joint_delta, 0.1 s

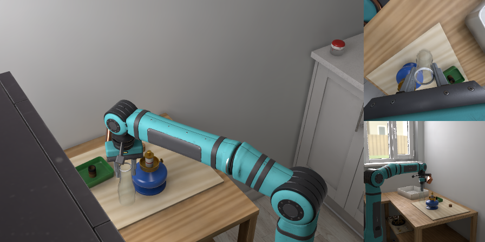R joints -48 -1 94 0 87 48, 452 432 170, 0 0 -100, 0 100 0, 40. Camera -767 530 1374, 76 -17 -63, -20 -98 2

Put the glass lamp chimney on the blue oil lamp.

R510506433500562490494
